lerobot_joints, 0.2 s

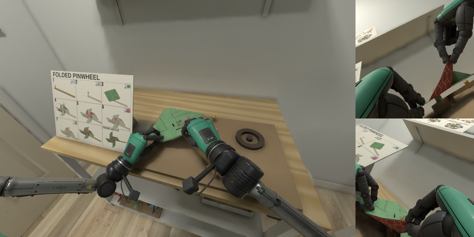R joints 44 26 -57 122 -5 -40 44, 506 112 105, 53 47 -70, 53 46 71, 0, tips 15 40 124, 24 51 126, 6 52 125, -10 40 63, -21 39 57. L joints 75 82 -110 122 -88 -59 150, 504 222 60, 85 -34 -40, -38 14 -92, 0, tips 15 -36 124, 24 -49 125, 6 -52 124, -10 -42 56, -22 -42 51. Torso joints 151. Base. Head 17 26. Camera 198 27 439, 72 26 -64, 28 -96 -7
{"right_j1.pos": 44.1, "right_j2.pos": 26.1, "right_j3.pos": -57.4, "right_j4.pos": 121.8, "right_j5.pos": -5.4, "right_j6.pos": -40.3, "right_j7.pos": 44.1, "right_grip.pos": 0, "right_thumb_x.pos": 15.1, "right_thumb_y.pos": 39.5, "right_thumb_z.pos": 124.1, "right_index_x.pos": 23.7, "right_index_y.pos": 51.4, "right_index_z.pos": 125.6, "right_middle_x.pos": 6.2, "right_middle_y.pos": 52.3, "right_middle_z.pos": 124.9, "right_ring_x.pos": -9.8, "right_ring_y.pos": 39.9, "right_ring_z.pos": 62.9, "right_little_x.pos": -20.9, "right_little_y.pos": 39.1, "right_little_z.pos": 57.1, "left_j1.pos": 74.7, "left_j2.pos": 81.5, "left_j3.pos": -110.1, "left_j4.pos": 122.4, "left_j5.pos": -88.0, "left_j6.pos": -58.9, "left_j7.pos": 150.1, "left_grip.pos": 0, "left_thumb_x.pos": 15.4, "left_thumb_y.pos": -36.3, "left_thumb_z.pos": 124.3, "left_index_x.pos": 24.2, "left_index_y.pos": -49.3, "left_index_z.pos": 125.3, "left_middle_x.pos": 5.9, "left_middle_y.pos": -51.5, "left_middle_z.pos": 124.1, "left_ring_x.pos": -9.9, "left_ring_y.pos": -42.2, "left_ring_z.pos": 56.2, "left_little_x.pos": -21.8, "left_little_y.pos": -42.2, "left_little_z.pos": 50.8, "t1.pos": 151.3, "forward.pos": 0.0, "left.pos": 0.0, "turn_left.pos": 0.0, "pan.pos": 17.0, "tilt.pos": 26.0}

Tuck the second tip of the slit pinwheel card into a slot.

{"right_j1.pos": 50.0, "right_j2.pos": 25.8, "right_j3.pos": -58.9, "right_j4.pos": 121.1, "right_j5.pos": 3.4, "right_j6.pos": -46.4, "right_j7.pos": 41.5, "right_grip.pos": 0, "right_thumb_x.pos": 15.7, "right_thumb_y.pos": 46.0, "right_thumb_z.pos": 122.2, "right_index_x.pos": 22.9, "right_index_y.pos": 47.4, "right_index_z.pos": 124.3, "right_middle_x.pos": 6.1, "right_middle_y.pos": 50.3, "right_middle_z.pos": 124.1, "right_ring_x.pos": -9.8, "right_ring_y.pos": 40.1, "right_ring_z.pos": 60.8, "right_little_x.pos": -20.9, "right_little_y.pos": 39.1, "right_little_z.pos": 54.5, "left_j1.pos": 74.8, "left_j2.pos": 81.6, "left_j3.pos": -110.1, "left_j4.pos": 122.4, "left_j5.pos": -87.9, "left_j6.pos": -58.5, "left_j7.pos": 150.0, "left_grip.pos": 0, "left_thumb_x.pos": 16.3, "left_thumb_y.pos": -48.1, "left_thumb_z.pos": 120.1, "left_index_x.pos": 22.5, "left_index_y.pos": -45.0, "left_index_z.pos": 123.3, "left_middle_x.pos": 5.5, "left_middle_y.pos": -49.7, "left_middle_z.pos": 123.2, "left_ring_x.pos": -10.4, "left_ring_y.pos": -41.7, "left_ring_z.pos": 56.8, "left_little_x.pos": -21.5, "left_little_y.pos": -42.2, "left_little_z.pos": 50.7, "t1.pos": 151.3, "forward.pos": -0.2, "left.pos": 0.0, "turn_left.pos": 0.0, "pan.pos": 17.0, "tilt.pos": 26.0}
